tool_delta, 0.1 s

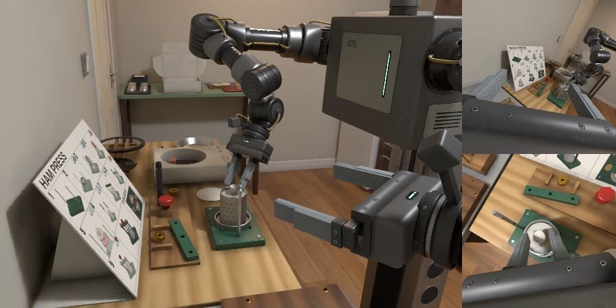R 18 391 866, -38 82 -44, -77 -1 64, 34. L 104 186 394, -70 7 71, 71 -9 70, 110. Camera 1364, 1 34 94, 100 -2 0

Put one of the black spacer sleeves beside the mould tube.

R510514480500501500500 L500500500
